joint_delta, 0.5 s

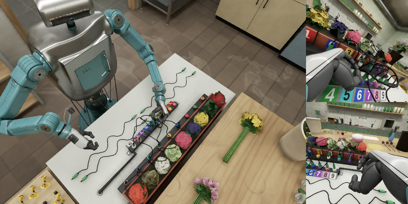R joints 4 61 0 137 49 -61 70, 437 -251 1029, 19 54 -82, 97 -24 7, 11, tips 18 29 106, 17 66 107, 6 44 74. L joints 31 28 -42 83 103 -16 14, 557 51 924, 9 -97 -23, -100 -9 0, 0, tips 18 -39 106, 19 -53 108, 7 -45 62. Torso joints 336. Base. Camera 808 -325 1945, -30 40 -87, 74 67 5

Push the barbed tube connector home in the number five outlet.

R476532516477527518453500t500500500i500500500m500500500 L502502497502497503505501t500504500i500495498m500502507 B500500500
